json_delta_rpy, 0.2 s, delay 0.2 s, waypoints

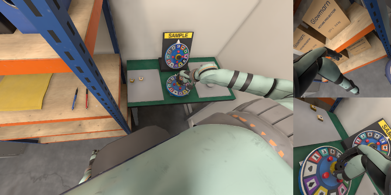R 349 -393 372, 0 0 -100, 100 6 0, 23, tips 12 20 104, 20 54 105, 6 57 105. L 177 243 81, 0 0 -100, -100 0 0, 81, tips 13 10 103, 18 -89 104, 3 -90 105. Base. Camera 100 -30 904, 39 -22 -89, -42 -91 4

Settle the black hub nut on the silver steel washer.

{"right": {"position": {"x": -0.8, "y": 0.7, "z": -1.0}, "rotation": {"roll": 0.1, "pitch": 0.0, "yaw": -3.0}, "grip": 0.07, "thumb": {"thumb_x": 2.9, "thumb_y": 27.1, "thumb_z": -9.3}, "index": {"index_x": -2.0, "index_y": -12.2, "index_z": -4.2}, "middle": {"middle_x": -0.8, "middle_y": -13.3, "middle_z": -5.7}}, "left": {"position": {"x": -0.1, "y": -0.1, "z": 0.1}, "rotation": {"roll": 0.0, "pitch": -0.2, "yaw": 0.1}, "thumb": {"thumb_x": 0.0, "thumb_y": -0.1, "thumb_z": 0.0}, "index": {"index_x": 0.0, "index_y": 0.1, "index_z": 0.0}, "middle": {"middle_x": 0.0, "middle_y": 0.1, "middle_z": 0.0}}, "base": {"forward": 0.2, "left": 0.9, "turn_left": 0.1}}
